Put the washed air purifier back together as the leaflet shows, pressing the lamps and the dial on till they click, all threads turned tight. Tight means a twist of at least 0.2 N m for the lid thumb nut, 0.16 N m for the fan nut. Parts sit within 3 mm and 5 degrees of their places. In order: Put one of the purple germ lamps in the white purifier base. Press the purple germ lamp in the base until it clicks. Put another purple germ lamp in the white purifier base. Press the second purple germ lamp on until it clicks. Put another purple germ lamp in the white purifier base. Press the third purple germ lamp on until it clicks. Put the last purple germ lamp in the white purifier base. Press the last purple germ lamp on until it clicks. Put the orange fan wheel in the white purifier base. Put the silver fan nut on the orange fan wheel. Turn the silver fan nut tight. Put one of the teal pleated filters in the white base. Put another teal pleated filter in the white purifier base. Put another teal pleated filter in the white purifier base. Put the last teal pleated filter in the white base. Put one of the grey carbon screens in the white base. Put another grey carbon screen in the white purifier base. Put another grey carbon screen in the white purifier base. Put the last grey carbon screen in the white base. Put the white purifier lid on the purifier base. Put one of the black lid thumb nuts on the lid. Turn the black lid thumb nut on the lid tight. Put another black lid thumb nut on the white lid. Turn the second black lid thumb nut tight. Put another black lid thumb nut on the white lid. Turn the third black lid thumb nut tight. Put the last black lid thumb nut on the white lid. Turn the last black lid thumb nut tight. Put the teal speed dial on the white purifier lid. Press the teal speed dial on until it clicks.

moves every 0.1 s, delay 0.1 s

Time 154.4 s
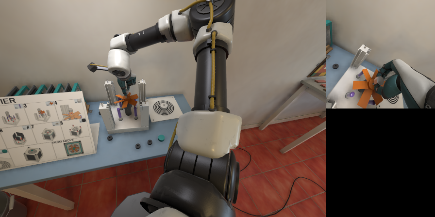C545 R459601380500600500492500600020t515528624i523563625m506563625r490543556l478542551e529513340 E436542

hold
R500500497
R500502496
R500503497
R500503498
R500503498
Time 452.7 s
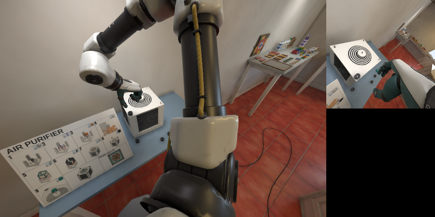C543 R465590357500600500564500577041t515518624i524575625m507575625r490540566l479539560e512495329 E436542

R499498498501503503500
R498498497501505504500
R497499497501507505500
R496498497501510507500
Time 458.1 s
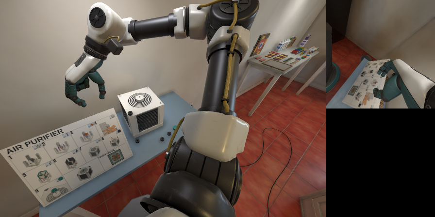C543 R442565330499600500418499443041t515518624i524575625m507575625r490540566l479539560e538513338 E436542

R494496497500497507500
R492494496500496508500
R491493495500495509500
R490492495500495511500
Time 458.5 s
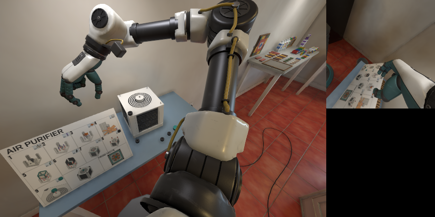C543 R439564329488599499421490439041t515518624i524575625m507575625r490540566l479539560e539515339 E436542

R489490495501494513500
R488489496501494515500
R487488496501495516500
R486486497502495518500
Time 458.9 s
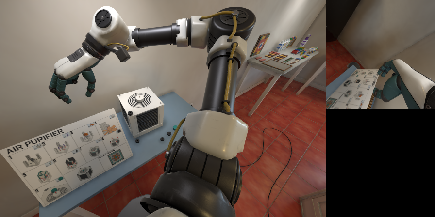C543 R434560328469595499430476433041t515518624i524575625m507575625r490540566l479539560e541519341 E436542

R486484497503495519500
R485482498503496520500
R485481500503497521500
R486479502504499521500
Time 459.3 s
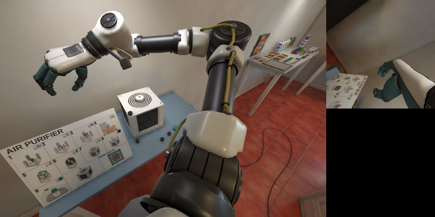C543 R427552327443582500444461427041t515518624i524575625m507575625r490540566l479539560e543526343 E436542

R487478504505500522500
R488478505506501522500
R488479507507503521500
R490479509507505520500
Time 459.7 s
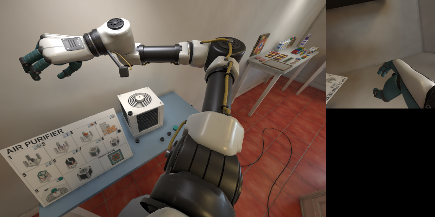C543 R421543330420560506458451424041t515518624i524575625m507575625r490540566l479539560e545535345 E436542

R491480512507507520500
R492481514508508519500
R494483515509509517500
R495486515509511515500
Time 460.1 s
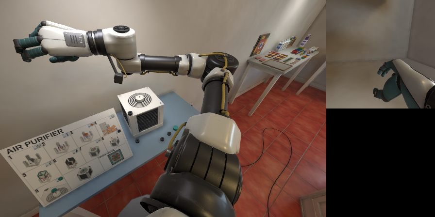C543 R417534337408533520464448422041t515518624i524575625m507575625r490540566l479539560e545547347 E436542

R495489516508512512500
R496492517508512510500
R497496516509512508500
R497500515509512506500
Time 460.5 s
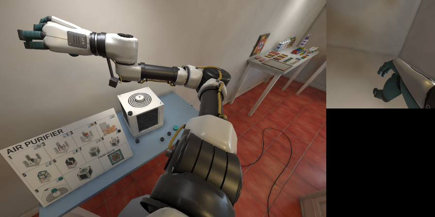C543 R416529345409514539459451423041t515518624i524575625m507575625r490540566l479539560e544558348 E436542

R497503514509512503500e491532498
R497507513504512500500e488534498
R496516512490510497500
R495516510471506496500
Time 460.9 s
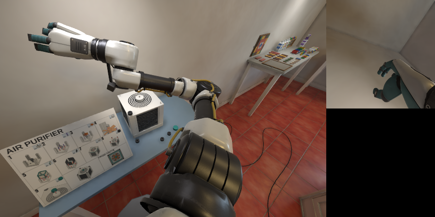C543 R416532352417509555447455428041t515518624i524575625m507575625r490540566l479539560e540572347 E436542

R492520503456502495500
R490524495451500493500
R489528492455500490500
R490535494463500486500
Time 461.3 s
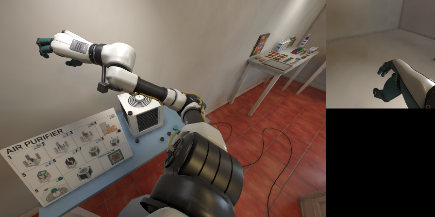C543 R414544353421547539440427468041t515518624i524575625m507575625r490540566l479539560e529587345 E436542

R492541495471499483500
R495544493479497480500
R499547489487494477500
R505547486495490476500
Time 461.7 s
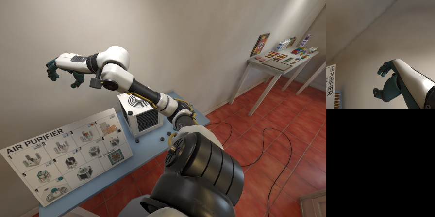C543 R411564349438577512422438494041t515518624i524575625m507575625r490540566l479539560e520595342 E436542

R512547485502486476500
R517543485506482477500
R520538484506479480500
R522533484505477482500
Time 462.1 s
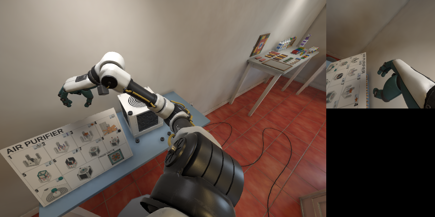C543 R418585343466594504409469473041t515518624i524575625m507575625r490540566l479539560e517598341 E436542

R523527485505477485500
R523522484504476487500
R522519485503477489500
R521515487502478491500
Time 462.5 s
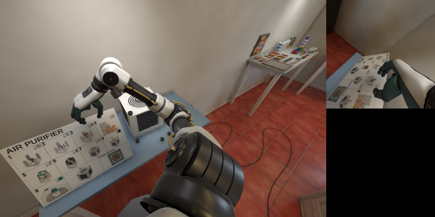C543 R429598336486599502420490441041t515518624i524575625m507575625r490540566l479539560e517598341 E436542

R519511489501480492500
R518509490500482494500
R515507491500484495500
R513505493500486496500
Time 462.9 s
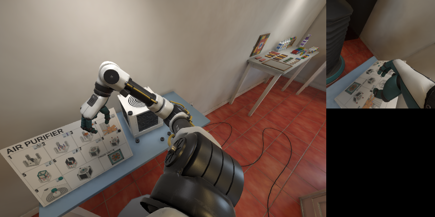C543 R438603332496600501440498420041t515518624i524575625m507575625r490540566l479539560e516598340 E436542

R511503494500488497500
R509501496500491498500
R506500497500493499500
R504500498499496499500
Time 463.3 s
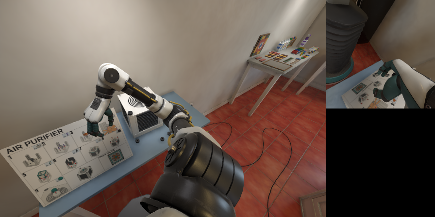C543 R442605330499600500454500411041t515518624i524575625m507575625r490540566l479539560e516599340 E436542

R502499498
R500499498500500500500
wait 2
R500498499
B499498498
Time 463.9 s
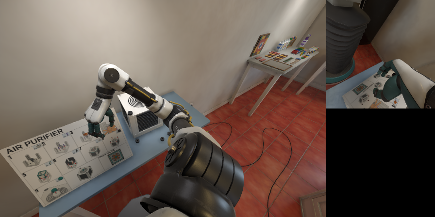C543 R443605330500600500456500410041t515518624i524575625m507575625r490540566l479539560e516599340 E436542

B497492492
B495485485
B492479478
B489474473
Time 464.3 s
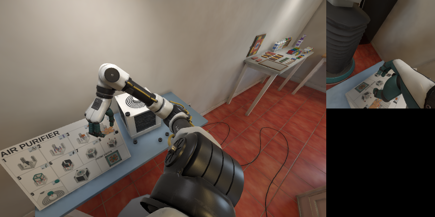C543 R443605331500600500456500410041t515518624i524575625m507575625r490540566l479539560e518598342 E436542

B487469468
B486465463
B485463461
B485462460
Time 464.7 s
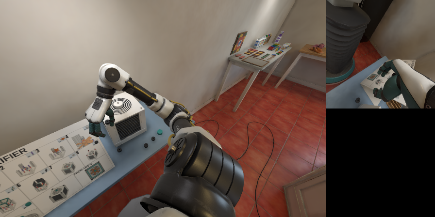C543 R443605331500600500456500410041t515518624i524575625m507575625r490540566l479539560e517598341 E436542

B485461460
B485463461
B485466464
B487469468
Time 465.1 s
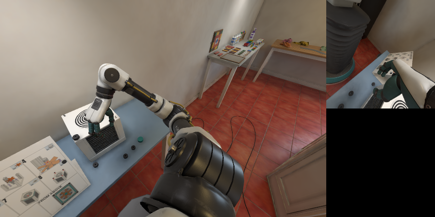C543 R443605330500600500456500410041t515518624i524575625m507575625r490540566l479539560e516599340 E436542

B490474473
B492480478
B495486485
B497492492
